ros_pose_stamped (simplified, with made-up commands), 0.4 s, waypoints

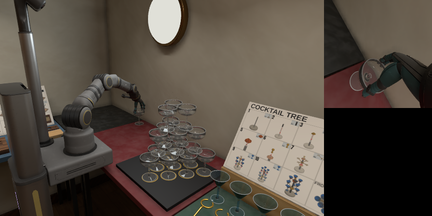R 613 329 927, 0 0 -100, 94 35 0, 77, tips 13 -9 104, 18 81 105, 3 81 105. Base. Camera -242 -945 1447, 61 73 -31, 77 -64 2
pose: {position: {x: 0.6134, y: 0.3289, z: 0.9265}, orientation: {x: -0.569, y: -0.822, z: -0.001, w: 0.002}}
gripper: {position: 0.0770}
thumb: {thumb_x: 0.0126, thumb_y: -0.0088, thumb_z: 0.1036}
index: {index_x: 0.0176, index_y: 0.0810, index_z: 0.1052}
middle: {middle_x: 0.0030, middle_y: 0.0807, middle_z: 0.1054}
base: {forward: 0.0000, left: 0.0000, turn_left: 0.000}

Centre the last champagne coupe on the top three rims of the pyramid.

pose: {position: {x: 0.6033, y: 0.2972, z: 0.9825}, orientation: {x: -0.585, y: -0.811, z: -0.001, w: 0.002}}
gripper: {position: 0.0620}
thumb: {thumb_x: 0.0136, thumb_y: 0.0216, thumb_z: 0.1067}
index: {index_x: 0.0175, index_y: 0.0617, index_z: 0.1051}
middle: {middle_x: 0.0036, middle_y: 0.0694, middle_z: 0.1042}
base: {forward: 0.0002, left: 0.0003, turn_left: 0.000}
